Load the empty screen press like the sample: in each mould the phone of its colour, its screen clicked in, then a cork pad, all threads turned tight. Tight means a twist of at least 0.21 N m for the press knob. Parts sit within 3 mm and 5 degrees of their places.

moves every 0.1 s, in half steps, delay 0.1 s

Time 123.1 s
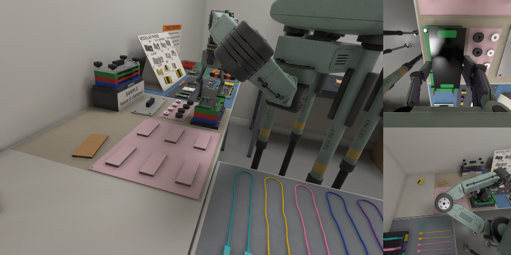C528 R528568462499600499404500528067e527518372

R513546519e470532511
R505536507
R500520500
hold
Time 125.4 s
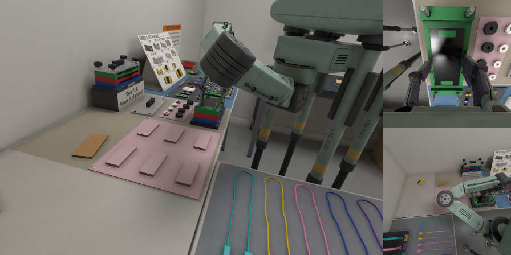C528 R529575464500600500404500527063e523522374

hold
R502502501
R500504500
R500508500
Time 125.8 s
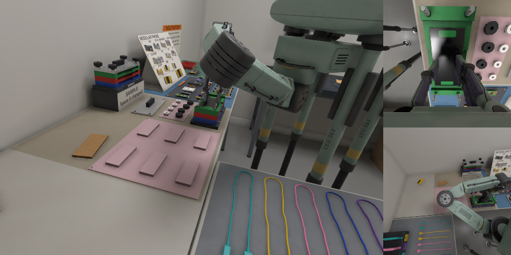C528 R530575464500600500404500527036e523522374

R500510500
R500512500
R500514500
R500520500
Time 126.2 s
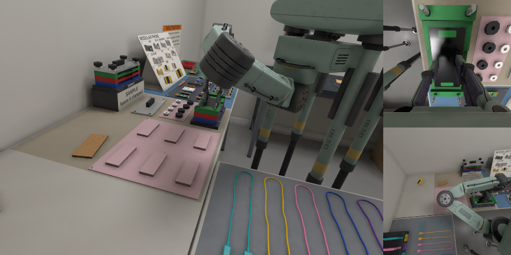C528 R530576464500600500404500527036e522523374

R500526500
R500528500
R500530500
hold
